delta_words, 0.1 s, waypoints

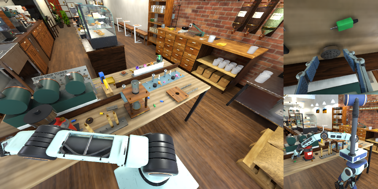R -745 691 275, -47 74 47, -70 0 -71, 77. Base. Head -32 45. Camera 723, 0 71 71, 100 0 0

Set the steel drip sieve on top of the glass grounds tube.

R left 1 down 1 cw 1 close 29 B500500500 E503500
